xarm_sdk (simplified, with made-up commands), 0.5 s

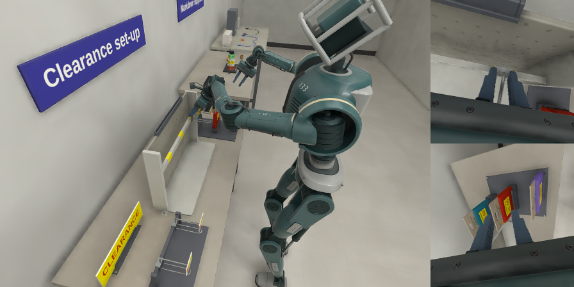R 431 -490 301, 47 11 -88, -88 -7 -48, 30. L 590 -132 267, 57 4 -82, 6 -100 0, 20. Base. Camera 220 861 900, 19 -76 -62, -96 -26 3
right.set_servo_cartesian([430.6, -490.2, 300.7, -151.6, 3.4, -83.3])
right.set_gripper_position(235)
left.set_servo_cartesian([589.7, -132.3, 267.4, -179.9, -34.7, 3.4])
left.set_gripper_position(155)
base.move(0.0, 0.0, 0.0)

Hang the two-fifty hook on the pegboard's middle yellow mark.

right.set_servo_cartesian([430.4, -490.2, 300.2, -151.6, 3.4, -83.3])
left.set_servo_cartesian([587.7, -132.8, 273.9, -179.9, -34.6, 3.4])
left.set_gripper_position(233)
